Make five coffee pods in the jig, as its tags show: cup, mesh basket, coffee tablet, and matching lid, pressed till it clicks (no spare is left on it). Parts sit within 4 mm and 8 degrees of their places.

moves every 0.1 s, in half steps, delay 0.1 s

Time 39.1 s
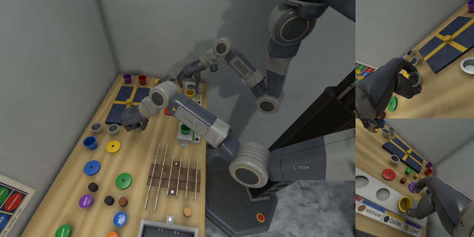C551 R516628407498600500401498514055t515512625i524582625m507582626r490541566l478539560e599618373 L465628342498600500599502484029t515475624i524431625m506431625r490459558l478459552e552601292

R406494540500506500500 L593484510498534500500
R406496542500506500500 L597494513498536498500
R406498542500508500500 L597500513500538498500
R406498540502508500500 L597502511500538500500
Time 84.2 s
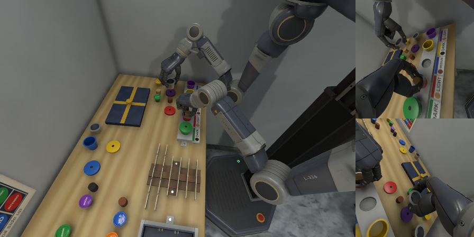C551 R496623402499600499411498454029t515524624i524568626m506569625r490542557l478541552e567618383 L516634367499600501554501416023t515473624i524435626m507434625r490458557l478459552e571614285

Lr500500503
Lr500500504l501503503
Lr500500504l501502504
Lr501503504l500501502
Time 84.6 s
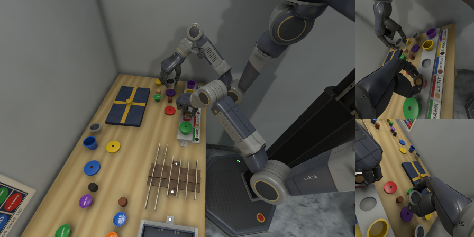C551 R496623402499600499411498454029t515524624i524568626m506569625r490542557l478541552e567618383 L516634367499600501554501416027t515474624i524432626m506432626r490458561l479460555e571614285

Lr500502504l500500502
Lr500501503l500500502
R504498499 L500496498t500503500i500498500m500498500
R514498500502508500500 L499476496500498502500l501500502
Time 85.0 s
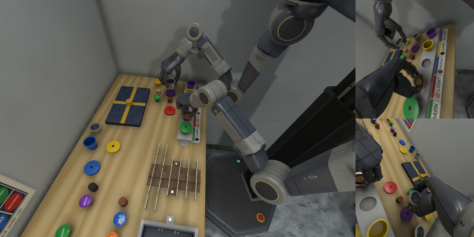C551 R496623402499600499411498454029t515524624i524568626m506569625r490542557l478541552e567618383 L516634367499600501554501416028t515474624i524432626m506432626r490460565l478461558e571614285

R526498501502518500500 L491458489500494502500i500497500m500498500
R540498501500526500500 L468458466500486500500
R550500502500532500500 L443468442500476500500m500499500
R554502503500536500500 L430480430500474500500
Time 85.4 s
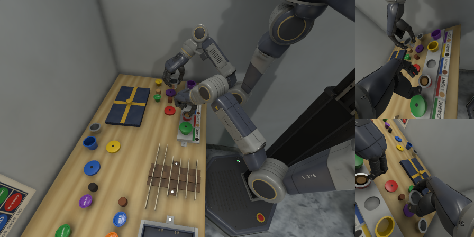C551 R501623403499600499406498465029t515524624i524568626m506569625r490542557l478541552e573619380 L513628363499600501559502419033t514477624i524429626m507429626r490460566l479461559e569612286

R554502503500538500500 L427494428500474500500
R554506503500538500500 L425500426500472500500
R554508505500536500500 L425498426500472500500
R548508504500532500500 L425498426500472500500
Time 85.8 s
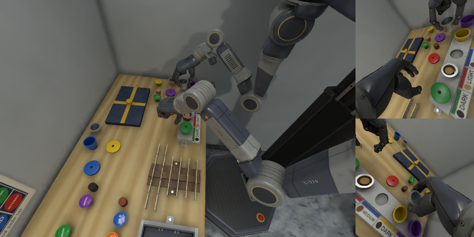C551 R512624404498600500400498493029t515524624i524568626m506569625r490542557l478541552e589619375 L496625347499600501574502433033t514477624i524428626m507429626r490460566l479461559e566612283

R540508503500526500500 L427498428500472502500
R524506501500514500500 L427498428500472502500
L425500428500472500500
L425498428500474500500
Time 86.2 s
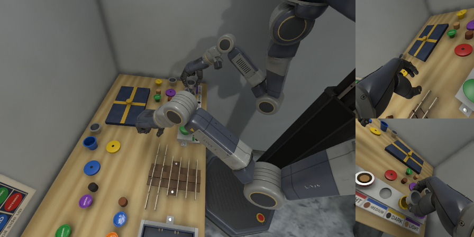C551 R521626405498600500401498512029t515524624i524568626m506569625r490542557l478541552e602617370 L479625331499600501587502451033t514477624i524428626m507429626r490460566l479461559e561609281

L427498428500474502500
L427498426500472502500
L427498428500472502500
L427498428500472502500
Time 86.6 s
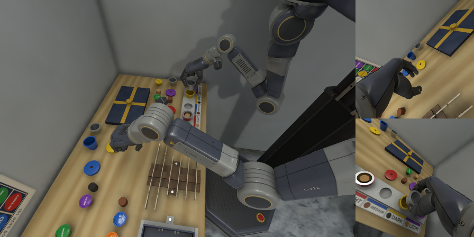C551 R520626405498600500401498512029t515524624i524568626m506569625r490542557l478541552e602617370 L462625315499600501595501470033t514477624i524428626m507429626r490460566l479461559e554605280

L427498428500472502500
L427502426500472502500
L428508430500474502500
L437514437500476500500
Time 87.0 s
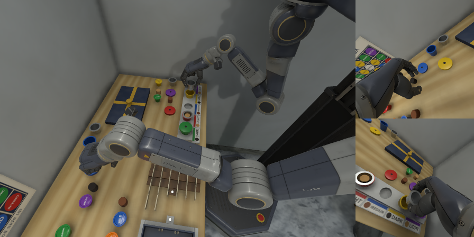C551 R520626405498600500401498512029t515524624i524568626m506569625r490542557l478541552e602617370 L445626299498600500600502491033t514477624i524428626m507429626r490460566l479461559e545597278

L450518449500480500500
L473512472
hold
L502500500498500502500
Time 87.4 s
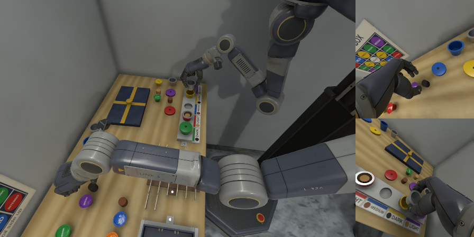C551 R520626405498600500401498512029t515524624i524568626m506569625r490542557l478541552e602617370 L434629288499600501600501505033t514477624i524428626m507429626r490460566l479461559e538589276

hold
hold
hold
L504498501
R502502498 L504500501
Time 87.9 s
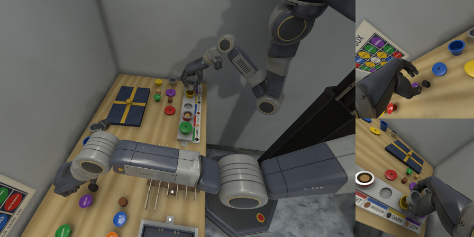C551 R520626405498600500401498512029t515524624i524568626m506569625r490542557l478541552e602617370 L434629288498600499600502505033t514477624i524428626m507429626r490460566l479461559e538589277

R504512499 L502514500
R504524499502502500500 L502532500
R502528500 L502546500
R502526500500500500500 L502552500t501496500i499505500m500505500
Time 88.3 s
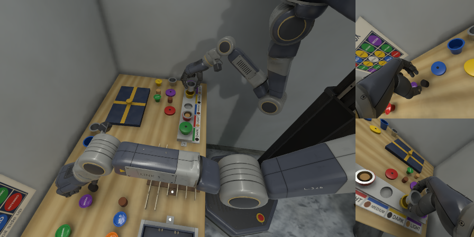C551 R521629404498600500401498512029t515524624i524568626m506569625r490542557l478541552e605616369 L434633288498600499600502505033t514477624i524428626m507429626r490460566l479461559e538589277

R502522498 L502542500i499503499m500502499
R502518500 L502526500t501492499i499504499m500504499r500500497l500500498
R502510500 L504510499t500499500i500501500m500501500r500501500l500500501
Lt500497499i500503500m500503500r500500499l500500499
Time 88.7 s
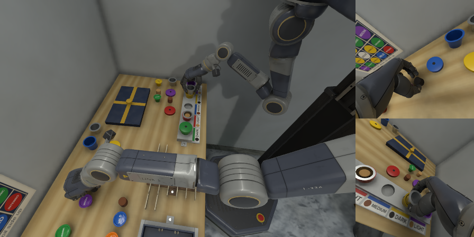C551 R521635405498600500401498512029t515524624i524568626m506569625r490542557l478541552e608615368 L434642288499600500600501505024t515472624i523432625m507432625r490460565l479461558e539590277

L502498498t500501500i501501500m500501500r500500502l500500501
Rt501505499i499497499r500501500 Lt500498500m500501500r500499500
Rt500502500i500499500m500499500r500501500 Lt500495499i500501499m500502499r500499498l500499498
Rt500499500i500501500m500501500r500499500 Lt500494499i499502500r500500497l501500497
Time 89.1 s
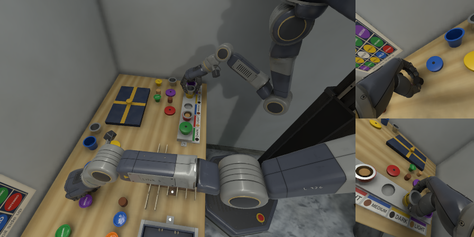C551 R521635405498600500401498512029t515524624i524568626m506569625r490542557l478541552e608615368 L434643288498600499600502505022t515471624i524434625m506434625r490460566l478461559e539590277

Rt500498500i500502500m500502500r500499500 Lm500503499r500500497l501499497
Rt500497500i500503500m500504500 Lr500500497l501499498
Rt500496500i500504500m500505500 Li500503499r500500497l500500498
Rt500492500i500509500m500508500r500500502l500499503 Lt500496499r500500497l500500498
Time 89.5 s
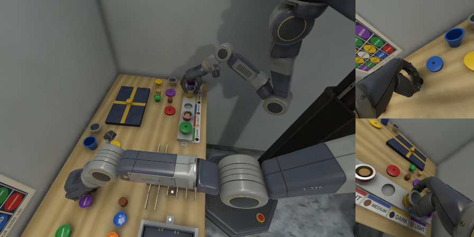C551 R521635405498600500401498512034t515522624i524570626m506571625r490541558l478541552e608615368 L434642288498600499600502505020t515469624i523434625m507435625r490460562l479460556e539590277

Rl500499504 Lr500500497l500500498
Rr500499506l500499503 Lt500495499r500499498l500499498
hold
Rr500500504l501500502
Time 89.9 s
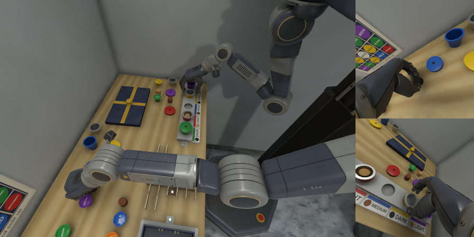C551 R521635405498600500401498512049t515515624i524579626m506579625r490541560l478540556e608615368 L434642288498600499600502505019t515469624i524435625m507435625r490459559l478460553e539590277

Rr500500502 Lr500499499
Rr500500502
Rl500500502
Rr500500501
hold
Rl501499501
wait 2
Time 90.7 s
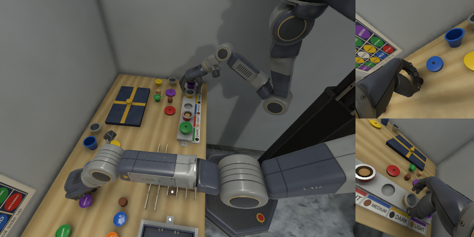C551 R521635405498600500401498512050t515514624i524579626m506579625r490540566l479539560e608615368 L434642288498600500600502505019t515469624i524435625m507435625r490458558l478459553e539590277

L502498500
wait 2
R502478498500498500500t500498500i500502500m500503500 L504476501
R505458495500494500500m500502500 L504450501
R509448475500484500500 L508424503
R514450451500474500500 L519414509
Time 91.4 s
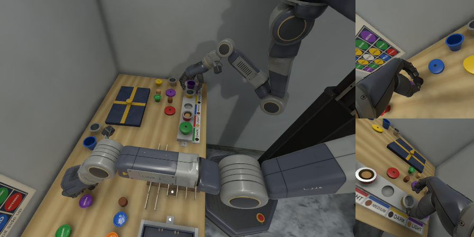C551 R521627402498600500400498506054t515512624i524581626m506581625r490540566l479539560e605616369 L435633289498600499600502505019t515469624i524435625m507435625r490458558l478459553e539590277

R518468438500470500500 L550434523500502500500
R521488430500468500500 L578464536500504500500
R521498428500468500500 L591486542
R521498428500466500500 L595496545500504498500
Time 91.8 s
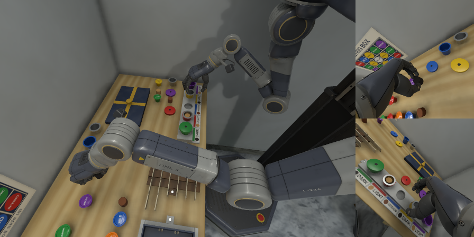C551 R525623389498600500401498485054t515512624i524581626m506581625r490540566l479539560e608615370 L446623294497600500600503504019t515469624i524435625m507435625r490458558l478459553e544596278

R521500430498466500500 L597502547500504498500
R519500432498468500500 L595502549500504498500
R518500438500472500500 L595502547500504498500
R515500449500476500500 L595502547500506500500
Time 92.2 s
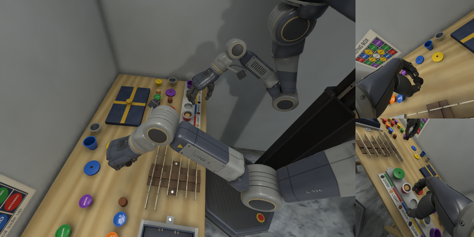C551 R529623374498600500408499461054t515512624i524581626m506581625r490540566l479539560e616612372 L467623305498600500600502501019t515469624i524435625m507435625r490458558l478459553e557607279

R510498471 L595502547
R503498490498496500500 L593502546500504498500
L585502543500504498500
L570502535500504498500
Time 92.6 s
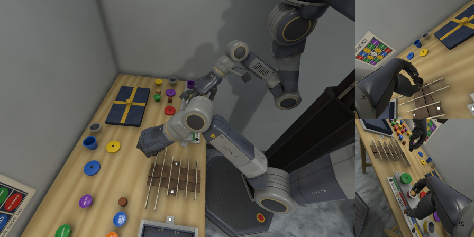C551 R531623369499600499412499453054t515512624i524581626m506581625r490540566l479539560e618612374 L487623315497600500600503498019t515469624i524435625m507435625r490458558l478459553e570614280

R502500500 L542502520
L513500506
hold
hold
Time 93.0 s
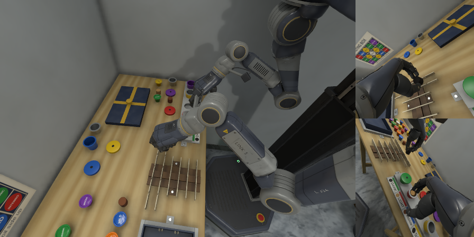C551 R531623369499600499412499453054t515512624i524581626m506581625r490540566l479539560e617612373 L494623318498600500600502497019t515469624i524435625m507435625r490458558l478459553e575616280

hold
hold
B500500497
B500500490
B500500479
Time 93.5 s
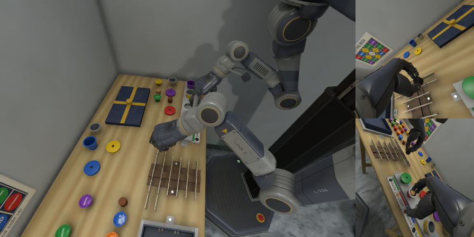C551 R531623369499600499411499454054t515512624i524581626m506581625r490540566l479539560e618612373 L494623319498600500600502496019t515469624i524435625m507435625r490458558l478459553e575616280

B500500467
B500500456
B500499447
B500499440
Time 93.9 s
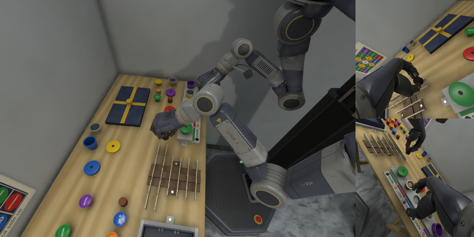C551 R536623378499600499407499464054t515512624i524581626m506581625r490540566l479539560e622612373 L494623332498600501599502485019t515469624i524435625m507435625r490458558l478459553e570616284

B500500434
B500500429
B500500425
B500499424
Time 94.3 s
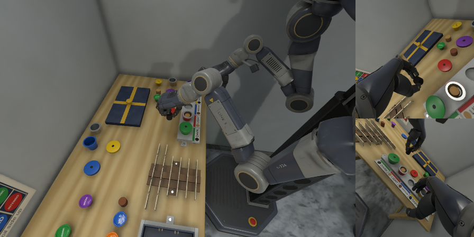C551 R548623393499600499401499484054t515512624i524581626m506581625r490540566l479539560e630612370 L497623357498600501593502464019t515469624i524435625m507435625r490458558l478459553e562616293

B500499424
B500499427
B499500430
B499500436
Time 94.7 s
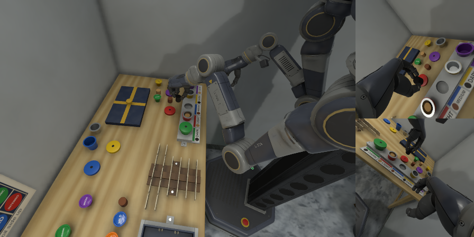C551 R564623406498600500400499508054t515512624i524581626m506581625r490540566l479539560e639612364 L507623383499600501583502444019t515469624i524435625m507435625r490458558l478459553e555616306

B500500443
B500500451
B500500460
B500500471
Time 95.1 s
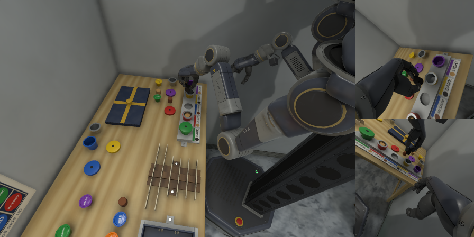C551 R578623413498600500403499524054t515512624i524581626m506581625r490540566l479539560e646612359 L518623400499600501572502430019t515469624i524435625m507435625r490458558l478459553e552616316

Lt501495499m499502500 B500500482
hold
hold
hold
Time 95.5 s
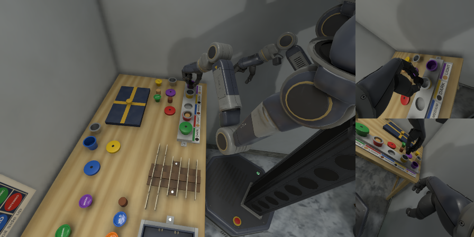C551 R582623414498600500404498529054t515512624i524581626m506581625r490540566l479539560e647612356 L521623404499600501569502427019t515469624i524435625m506435625r490458558l478459553e551616320

hold
hold
L500506502
L499514504
L500510502500502500500
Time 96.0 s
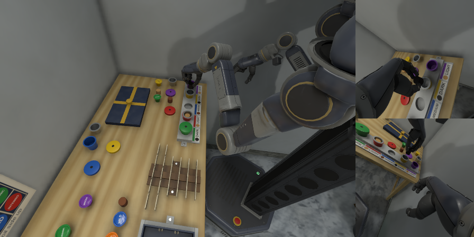C551 R582623414499600500404499529054t515512624i524581626m506581625r490540566l479539560e647612357 L521624404499600501569502427019t515469624i524434625m506435625r490458558l478459553e551616319

L500502500
hold
hold
L500512498
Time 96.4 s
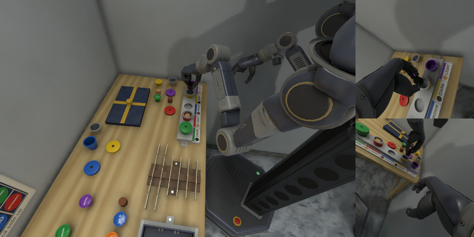C551 R582623414499600500404499529054t515512624i524581626m506581625r490540566l479539560e647612357 L520625405499600501568502427019t515469624i524434625m506435625r490458558l478459553e551616319

L500526500
L502530498
L502528498
L500524498
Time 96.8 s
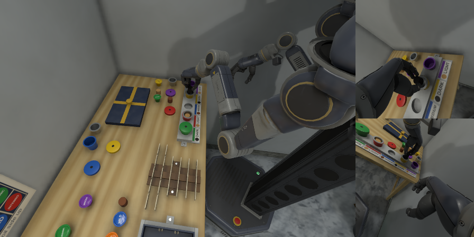C551 R582623414499600500404499529054t515512624i524581626m506581625r490540566l479539560e647612357 L521631405499600501568502427019t515469624i524434625m506435625r490458558l478459553e553617316

L500518498t500496499i500502500
L500510500t500499500i500501500m500501500
Lt500501500i500499500m500499500
L502498498t500502500i500498500m500498500
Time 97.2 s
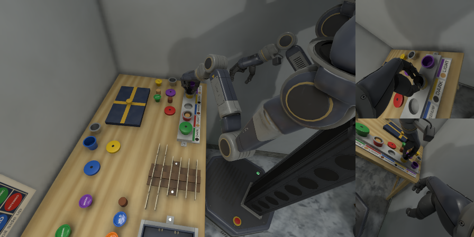C551 R582623414499600500404499529054t515512624i524581626m506581625r490540566l479539560e647612357 L520634405499600501568502427020t515470624i524434625m506435625r490458558l478459553e553617315

Lt500502500m500498500
hold
Lt500503500m500499500r500500502l500500502
Ll500500503
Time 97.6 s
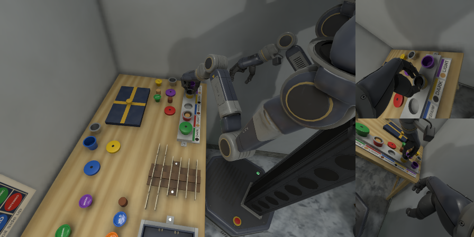C551 R582623414499600500404499529054t515512624i524581626m506581625r490540566l479539560e647612357 L521634405499600501568502427024t515471624i524432625m506433625r490458558l478459553e553617315

Lr500501506l500501503
Lt500501500m501499500l500500503
Lr500501505l500500502
L500496498t500503500i500497500m500497500l500500502
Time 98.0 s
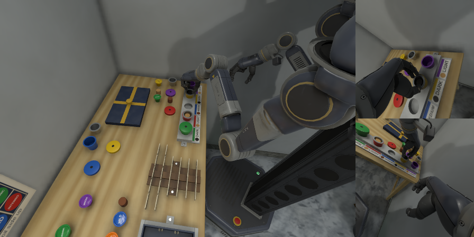C551 R582623414499600500404499529054t515512624i524581626m506581625r490540566l479539560e647612357 L521634405499600501568502427026t515474624i524432625m506432625r490459563l478460557e553617315

L499482496
L493466493t500505500i500496500m500496500l501501502
L477460477t500512500i500489500m500489500r500500501l501501502
L459462458t500516500i500484500m500484500l500501501
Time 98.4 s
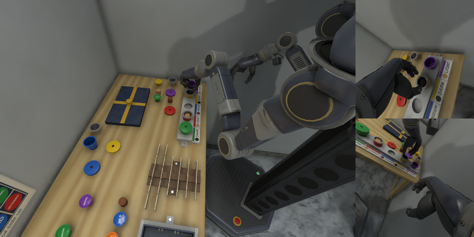C551 R582623414499600500404499529054t515512624i524581626m506581625r490540566l479539560e647612357 L519629404499600502568502427034t515478624i524428625m506428625r490460565l479460559e553617317

L445476444l500500501
L437494437
L437506437
L439512440
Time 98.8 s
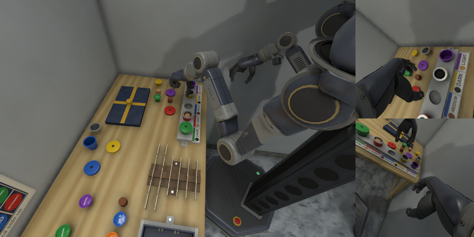C551 R582623414499600500404499529054t515512624i524581626m506581625r490540566l479539560e647612357 L506626391499600502568502427064t515492624i524414625m506413625r490460566l479461560e552617313

L446516449
L459516458
L479510477
L495504493
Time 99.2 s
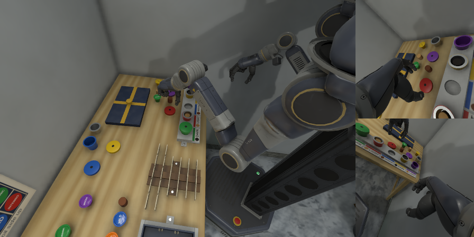C551 R582623414499600500404499529054t515512624i524581626m506581625r490540566l479539560e647612357 L496629381499600501568502427065t515493624i524413625m506413625r490460566l479461560e554618309

L500500498
hold
hold
L502520500
L502544500500498500500
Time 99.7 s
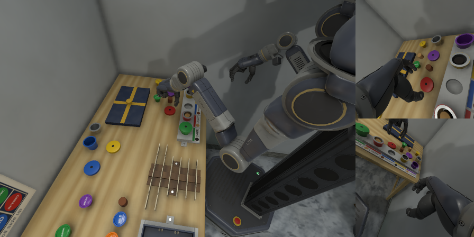C551 R582623414499600500404499529054t515512624i524581626m506581625r490540566l479539560e647612357 L495630381499600502568502427065t515493624i524413625m506413625r490460566l479461560e554618308

L502562498
L502568498
L500556498
L500536500
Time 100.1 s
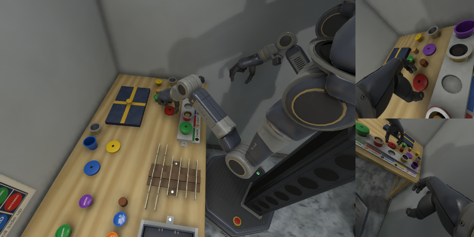C551 R582623414499600500404499529054t515512624i524581626m506581625r490540566l479539560e647612357 L496644381499600501569501427065t515493624i524413625m506413625r490460566l479461560e558619304

L500516498
L502504498
hold
Lt500494500i500505500m500504500
Lt500486500i500513500m500512500
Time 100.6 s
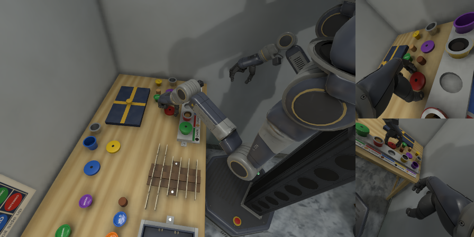C551 R582623414499600500404499529054t515512624i524581626m506581625r490540566l479539560e647612357 L495647381499600501569502427064t515493624i524413625m506413625r490460566l479461560e560619303

Li500513500m500512500
Lt500498500i500501500m500501500
Lt501495500i499500500m500499499r500500498l500500499
Lt501493500i499501500m500500499r500500497l501500497
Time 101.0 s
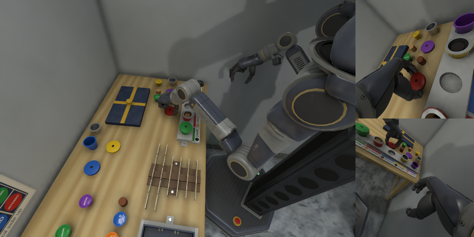C551 R582623414499600500404499529054t515512624i524581626m506581625r490540566l479539560e647612357 L496647381499600501569501427051t515487624i524422625m506421626r490460566l479461560e559619303

R498500500 L500496498t501492499i499504499m500503499
R477500503500502500500 L500480500i500505500r500500497l501500497
R452500510 L500456500m500504499r500500497l500500498
R426500515500504500500 L502430498m500504500l500500498
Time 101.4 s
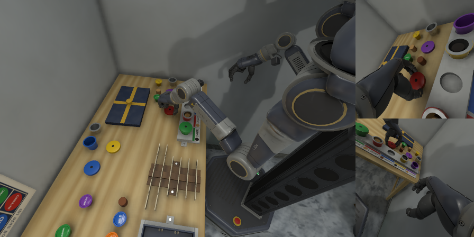C551 R580623415499600500404499529054t515512624i524581626m506581625r490540566l479539560e646613359 L495645381499600501569502427050t515486624i524420625m506420625r491460563l479460557e559619303

R405500520500506500500 L506414497500502500500t500493500r500500497l500500498
R396502521500506500500 L522416487500508500500
R396502521502506502500 L542430471500512500500r499499498l500499498
R396500521502508502500 L562462456500514500500
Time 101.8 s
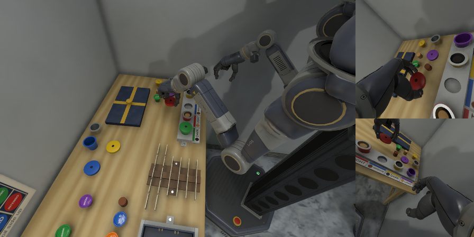C551 R560624419499600500406500533054t515512624i524581626m506581625r490540566l479539560e635619376 L497628380499600501567502425050t515486624i524421626m506420625r491460560l479460554e555619307

R397500519502508502500 L575492447500516500500
R396500521500506502500 L571504451500516500500m500503499r500499499l500499499
R396502523500506502500 L560508459498514500500
R396502523502506502500 L533506476498508498500
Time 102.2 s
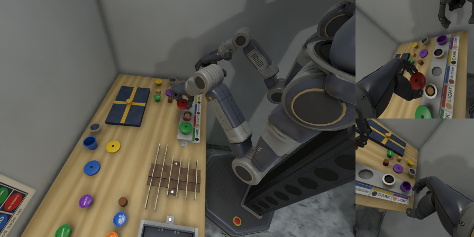C551 R536624424499600500407499538054t515512624i524581626m506581625r490540566l479539560e619619391 L512624370498600502558503418050t515486624i524421626m506420625r490459558l478459553e564620298

R396502521502506502500 L511502493
R396506521500506502500
R400512521500508502500
R411518519
